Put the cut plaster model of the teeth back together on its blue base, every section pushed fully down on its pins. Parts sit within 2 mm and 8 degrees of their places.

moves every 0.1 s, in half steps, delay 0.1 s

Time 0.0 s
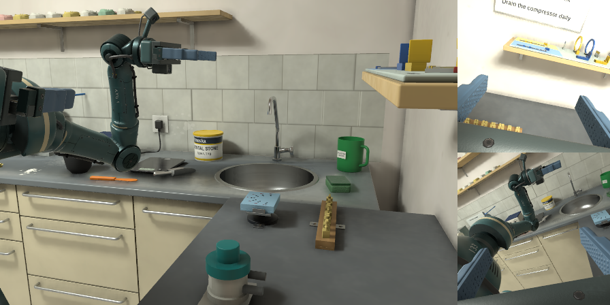C513 R443507358505507600597523493110e391558288 L490496469596507473472500404110e425560514

hold
B500501500
B500504500
B501508500
B502513500
B502517500
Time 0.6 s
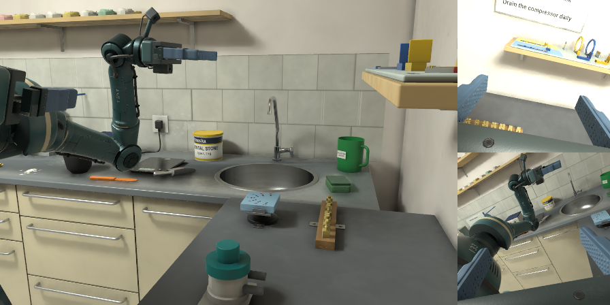C513 R444507360505507600597523493110e392558291 L491496471596507473472500404110e427560517

B502520500
B503523500
B503526500
B503529500
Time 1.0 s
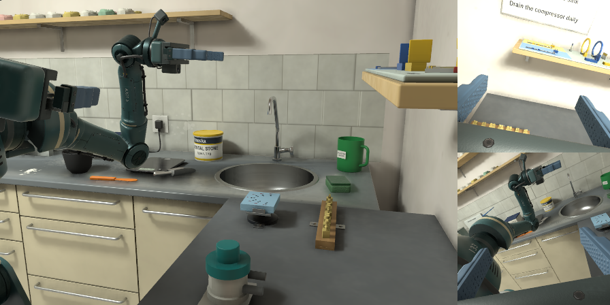C513 R448507368505507600597523493110e397558300 L495496479596507473472500404110e432560526

B504532499
B504534499
B504535500
B504536500
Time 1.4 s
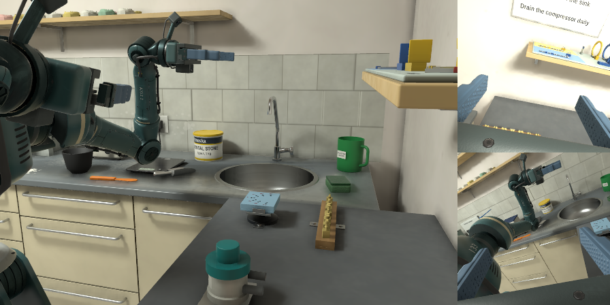C513 R454507379505507600597523493110e402558310 L501496490596507472472500404110e437560536

B504537500
B504537500
B504538500
B504537500
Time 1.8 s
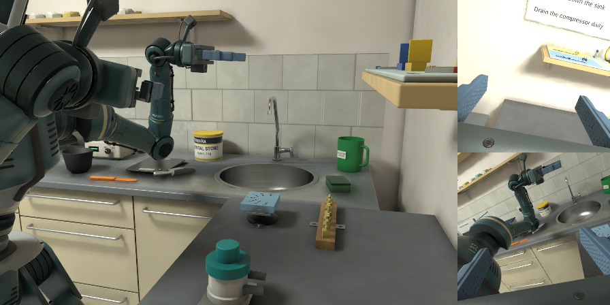C513 R463507396505507600597523493110e412558328 L510496506596507472472500404110e447560554

B504536500
B504534499
B504532499
B504530500
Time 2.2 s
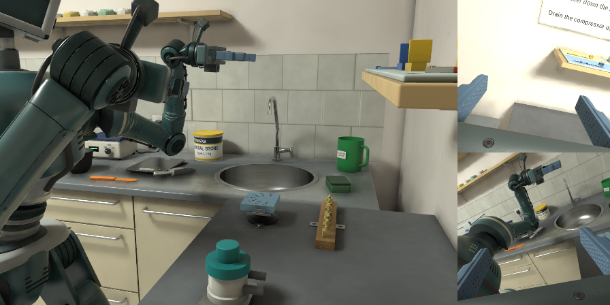C513 R470507409505507600597523493110e419558341 L518496520596507472472500404110e454560567

B503527500
B503524500
B502521500
B502518500
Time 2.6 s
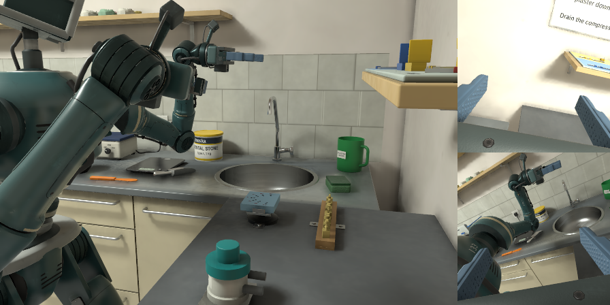C513 R476507420505507600597523493110e424558351 L523496530596507472472500404110e460560577

B502514500
B501510500
B500505500
hold
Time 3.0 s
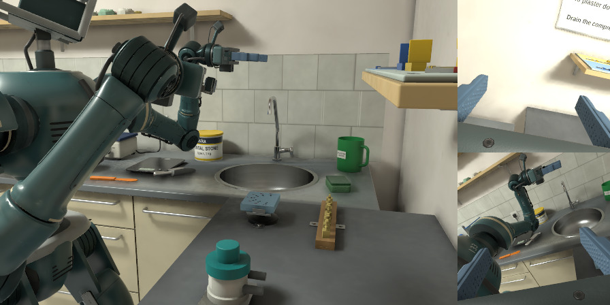C513 R479507425505507600597523493110e426558355 L526496535596507472472500404110e462560581

hold
hold
hold
hold
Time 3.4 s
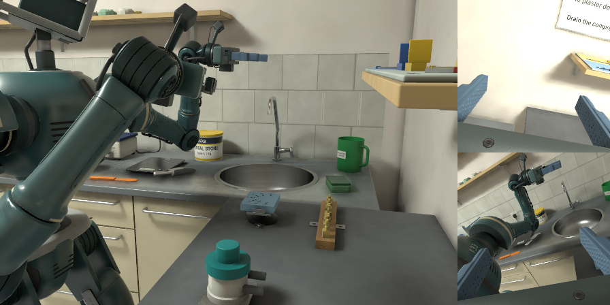C513 R478507425505507600597523493110e426558355 L526496535596507472472500404110e462560581

L500500498
L502502494
L504504490500502502500
L505504484500504502500e508496498
L507506476500506504500e512496495
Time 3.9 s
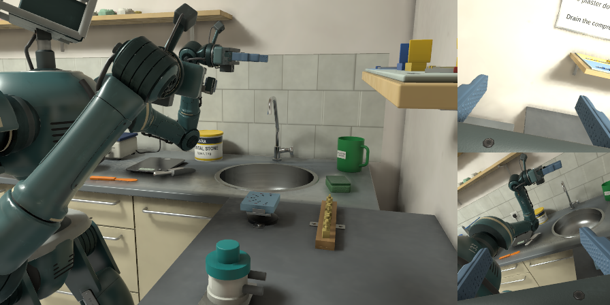C513 R478507425505507600597523493110e426558355 L526496534596508472472500404110e462560581

L508510468500506504500e512494495
L510512461500508506500e514492495
L510514457500510506500e516490493
L510516451502510506500e518490493
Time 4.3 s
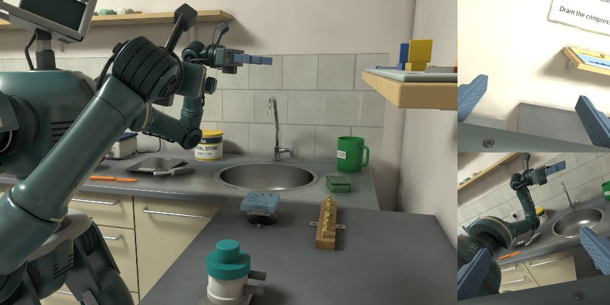C513 R478507425505507600597523493110e426558355 L528499526593512466466498406110e465558580

L510520447502510508500e520488493
L509524443502510510500e520484495
L509528441502510510500e520484493
L507530442502510510500e520484491
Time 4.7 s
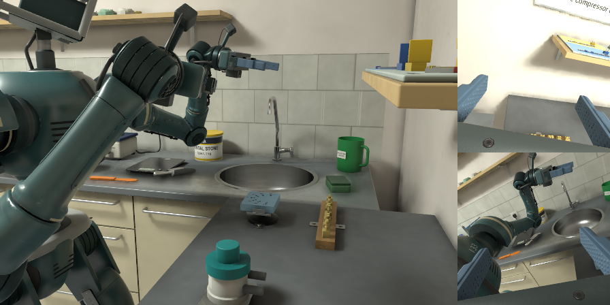C513 R478507425505507600597523493110e426558355 L531504514590518460460498409110e470554579

L505534442504510510500e518482493
L503538442507510512500
L501542442507508514500
L501546446507506514500e518478495
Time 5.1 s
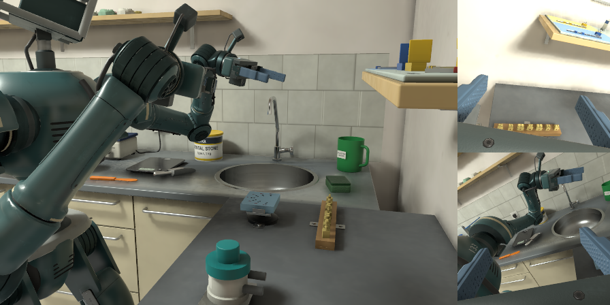C513 R478507425505507600597523493110e426558355 L532512501585527455454498411110e474549577

L500550452507506512500e512478495
L500552456507506514500e510478500
L498554462509504514500e510476500
L498556468509502514500e508478502
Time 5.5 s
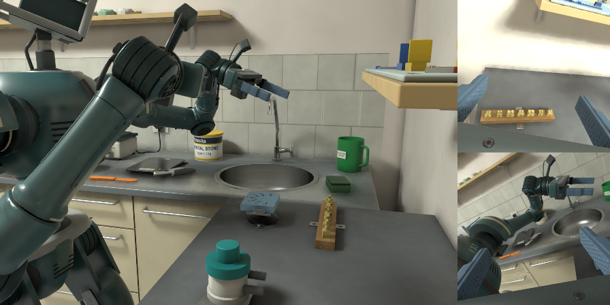C513 R478507425505507600597523493110e426558355 L533523491580538454451497413110e477544577

L497558474509502514500e506476500
L497558480509500514500e506478500
L495558486509498514500e504478502
L496556492509498512500e500478506
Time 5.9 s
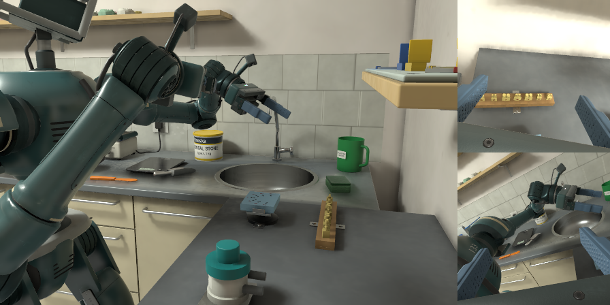C513 R478507425505507600597523493110e426558355 L532536486576549457451498413110e478540577

L496554496509498512500e500480504
L496552500507496512500e500484502
L498550502507496512500e500484502
L496546506506496510500e498486504
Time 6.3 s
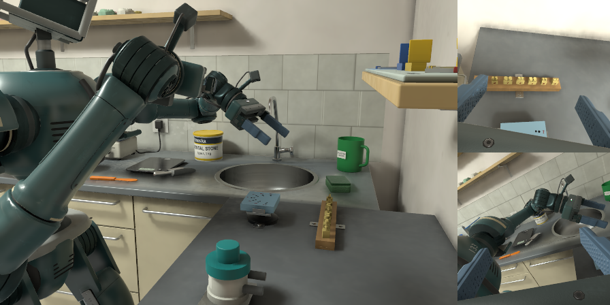C513 R478507425505507600597523493110e426558355 L531548485572558461454499411110e478536577

L496540508506496508500e498488504
L496536508506496508500e500490502
L498532510504496508500e498490502
L498528510502496506500e496492502
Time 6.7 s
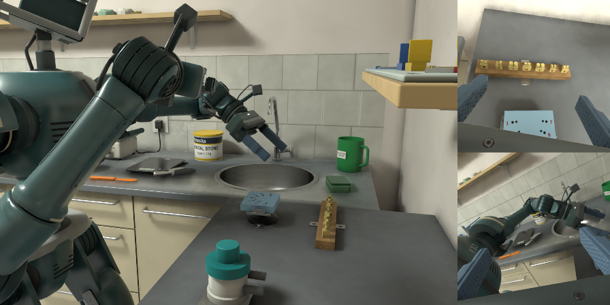C513 R478507425505507600597523493110e426558355 L531556487569564466457500410110e478533578

L496522506502496504500e498496504
L496516504502498504500e500496500
L498510504e498498500
Le500498500
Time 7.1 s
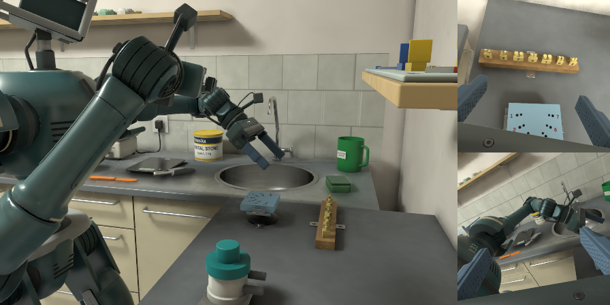C513 R478507425505507600597523493110e426558355 L530561488568566469459500409110e477533578

hold
hold
L508504494506508504496
L515508485512518505486
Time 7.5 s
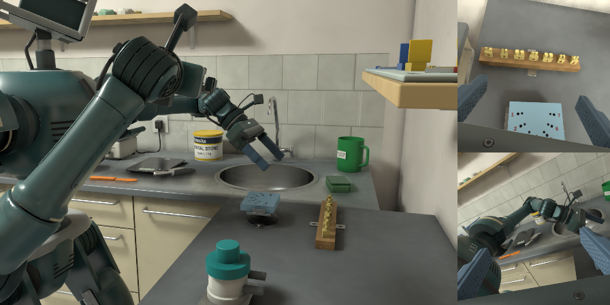C513 R478507425505507600597523493110e426558355 L531562488566568469456501410109e478532578

L523514477518530509500
L529518473525540511485
L533520468529546513500
L535520468531548513487
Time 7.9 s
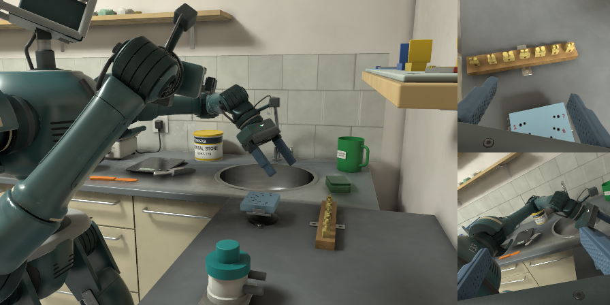C513 R478507425505507600597523493110e426558355 L536565484553577465436509423085e482533574

L535520468531550513500
L535520470531550513487
L535520470531550513500e543490432
L535520470531550515487
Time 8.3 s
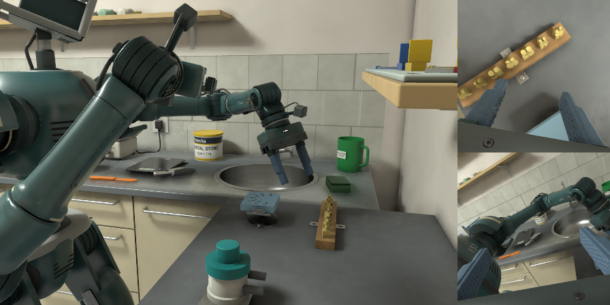C513 R478507425506507600597523493110e426557355 L545570476529591470410515460064e494532558

L537520472531548513500
L537520474531548513487
L537518474531550513500
L537520476529548513490
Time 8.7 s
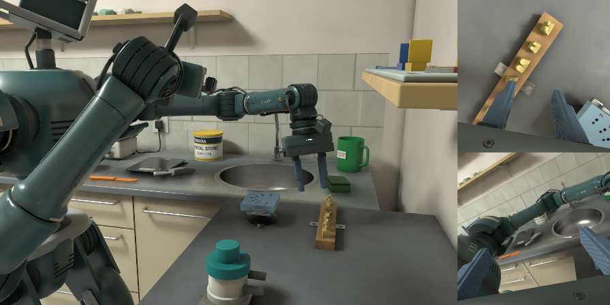C513 R478507425506507600597523493110e426557355 L553574470509598485400509499042e502530537

L535526478527544511500
L529530483522536509500
L520540489514522505500
L510550498
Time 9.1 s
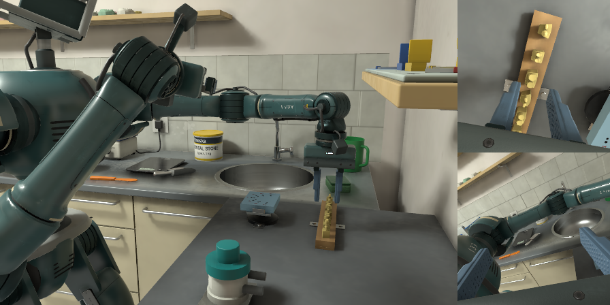C513 R478507425505507600597523493110e426557355 L558579466499600500403499525034e504529520

L504550502500500498500
L502538502
L500522500
hold
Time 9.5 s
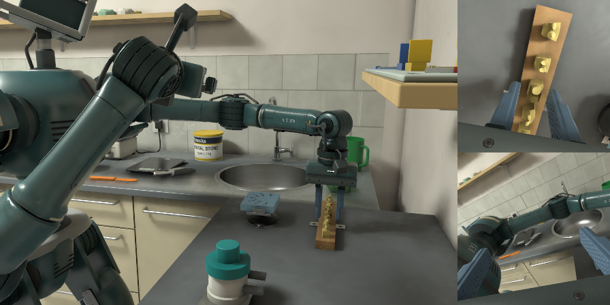C513 R478507425505507600597523493110e426557355 L559589466499600501403499526034e504533517

hold
hold
L498506500500498500491
L498512500
L498510502
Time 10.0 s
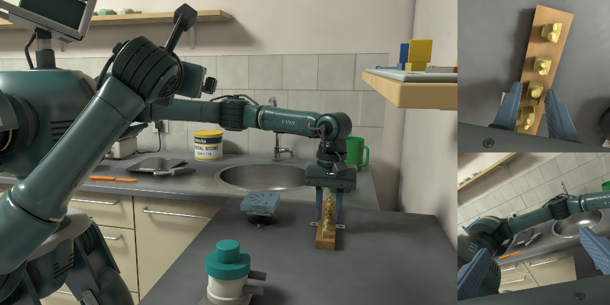C513 R478507425505507600597523493110e426557355 L559590466500600500403499525025e504534517

hold
L500500500
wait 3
L500500500500500500475
hold
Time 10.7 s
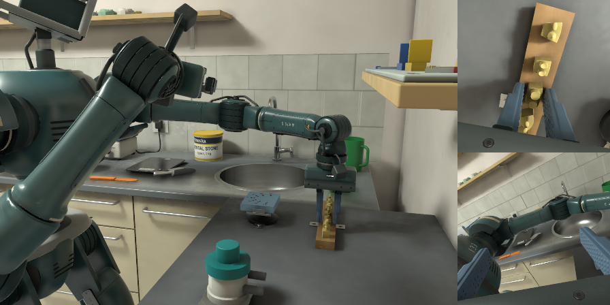C513 R478507425505507600597523493110e426558355 L559591467500600500403499525024e504534517

hold
hold
L500492500
L500478500
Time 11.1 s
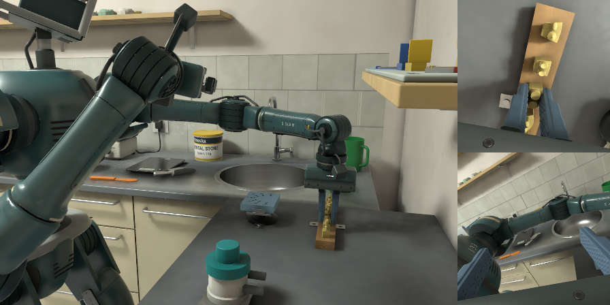C513 R478507425505507600597523493110e426558355 L559591467500600501403499525015e504534517

L500462500
L500448500
L494440506500506500500
L483438515500516500500
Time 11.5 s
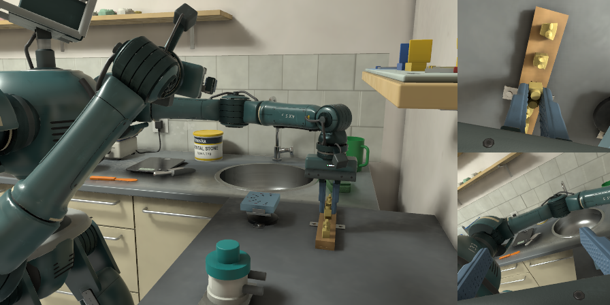C513 R478507425505507600597523493110e426557355 L559582467500600500403500526015e504529518

L475450525500530500500
L469472529500546500500
L465486530500556500500
L460492534500558500500
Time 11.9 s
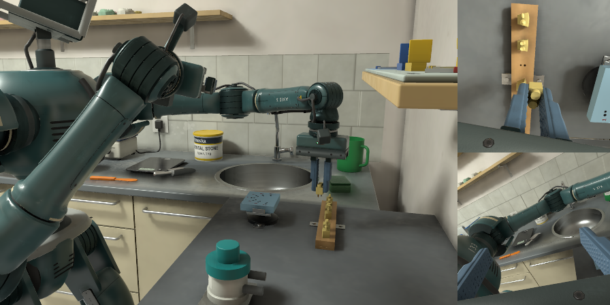C513 R478507425505507600597523493110e426558355 L553573472500600500414500551015e504527529

L458494536500558500500
L458496538500558502500
L458496538500558502500
L458494536500558500500
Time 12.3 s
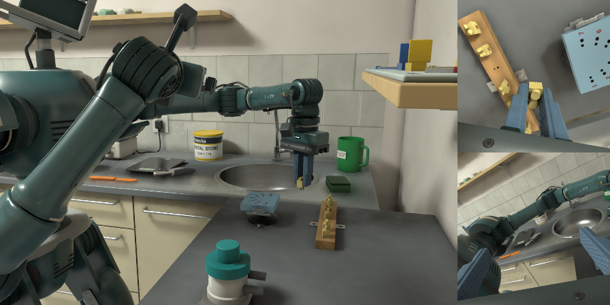C513 R478507425505507600597523493110e426558355 L543571480500600500445500583015e501527542

L458494536500560500500
L458496538500560502500
L460498536500556502500
L465500530500550500500
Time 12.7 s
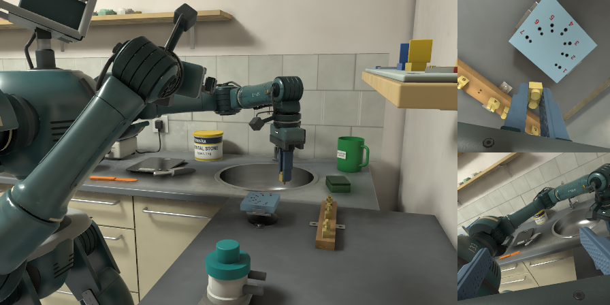C513 R478507425505507600597523493110e426558355 L534570487500600500487500599015e497527553

L473506521500540500500
L483518515500522502500
L490530508500508502500
L496534502
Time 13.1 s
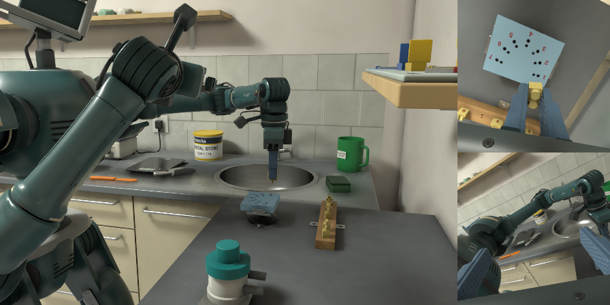C513 R478507425505507600597523493110e426558355 L528573492500600500512500599015e494529558

L500528500
hold
hold
hold
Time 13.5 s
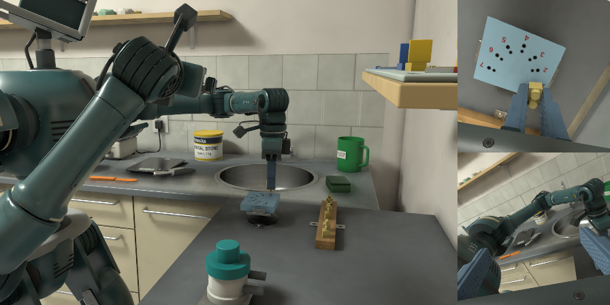C513 R478507425505507600597523493110e426557355 L528578492500600500512500599015e494530558

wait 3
L500502500
L500506498
L498510500
L498510500
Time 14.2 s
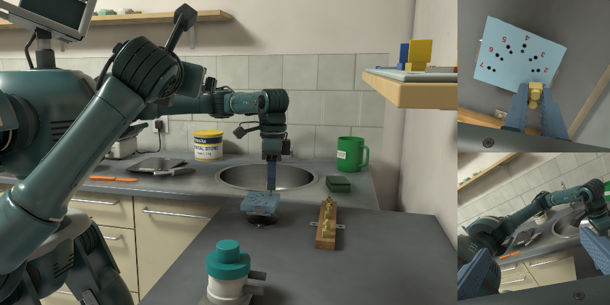C513 R478507425505507600597523493110e426557355 L528579492500600500512500599015e494531558

L500510500
L500512500
L500512500
L500510500
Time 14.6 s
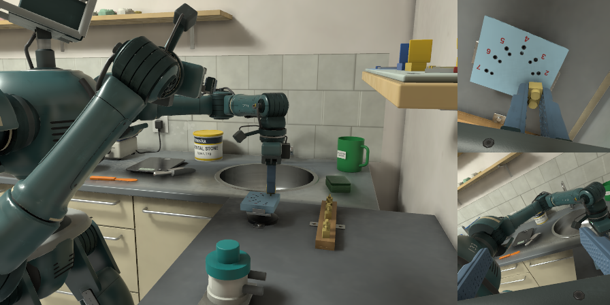C513 R478507425505507600597523493110e426558355 L528581492500600500512500599015e494532558

L500510500
L500510500
L500510500
L500512500
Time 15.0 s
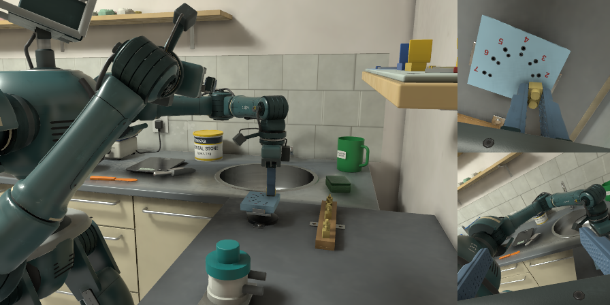C513 R478507425505507600597523493110e426557355 L528582492500600500512500599015e494532558

L502500500
L500500500
hold
hold
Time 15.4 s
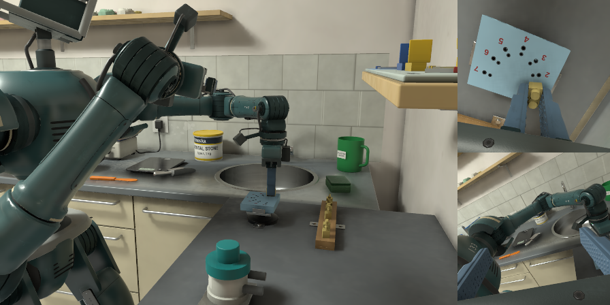C513 R478507425505507600597523493110e426558355 L528582492500600500512500599015e494532558

hold
hold
L500500500500500500510
hold
hold
